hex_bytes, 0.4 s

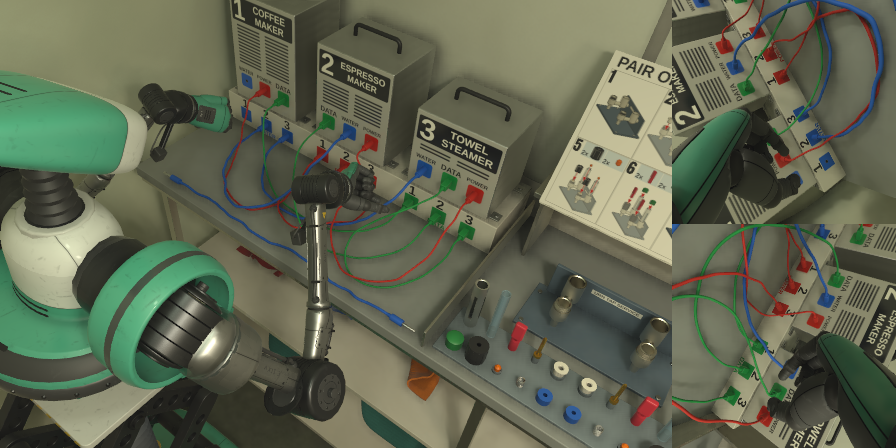R 116 802 861, 84 52 14, -31 25 92, 13, tips 15 27 124, 15 66 125, 7 44 75, -10 40 66, -22 39 59. L -249 804 1137, -12 51 85, -96 -27 3, 13, tips 15 -27 124, 15 -66 125, 7 -44 74, -10 -40 66, -22 -39 60. Base. Camera 983, 3 71 71, 100 -4 0

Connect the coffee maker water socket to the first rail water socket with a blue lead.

92F6A98A595E8909BFDF380080080080080080080080080080080080080080080094B8E185A695891653DB9800800800800800800800800800800800800800800800800809801
